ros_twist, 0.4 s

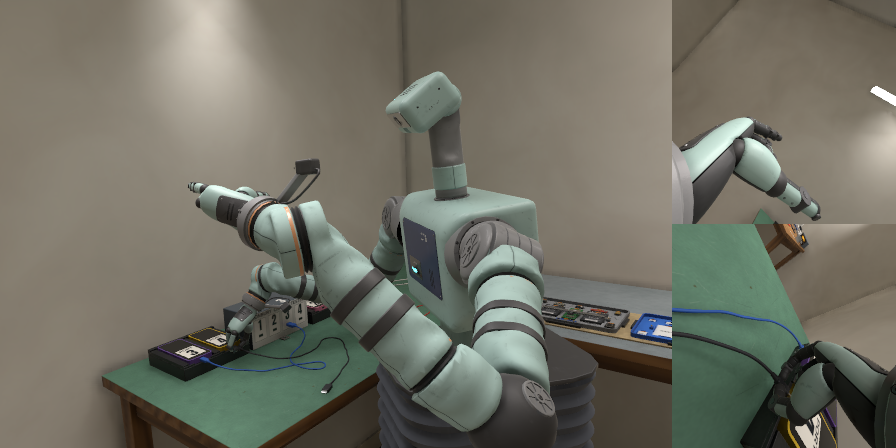R 481 -340 33, 18 -20 -96, 74 67 0, 0, tips 15 29 91, 18 46 91, 6 38 52. L 452 215 496, -7 -100 5, -98 6 -21, 61, tips 13 11 103, 13 -89 104, 5 -37 63. Base. Camera 431 951 566, -17 -97 -17, -98 18 -5

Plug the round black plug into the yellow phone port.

right_twist: {linear: {x: 0.012, y: -0.011, z: 0.000}, angular: {x: -0.03, y: 0.05, z: 0.12}}
right_gripper: {position: 0.000}
right_thumb: {thumb_x: 0.004, thumb_y: 0.019, thumb_z: -0.017}
right_index: {index_x: 0.005, index_y: -0.016, index_z: -0.016}
right_middle: {middle_x: 0.000, middle_y: 0.000, middle_z: 0.000}
left_twist: {linear: {x: 0.000, y: 0.001, z: 0.000}, angular: {x: 0.00, y: 0.00, z: 0.00}}
left_gripper: {position: 0.061}
left_thumb: {thumb_x: 0.000, thumb_y: 0.000, thumb_z: 0.000}
left_index: {index_x: 0.000, index_y: 0.000, index_z: 0.000}
left_middle: {middle_x: 0.000, middle_y: 0.000, middle_z: 0.000}
cmd_vel: {linear: {x: 0.000, y: 0.000}, angular: {z: 0.000}}
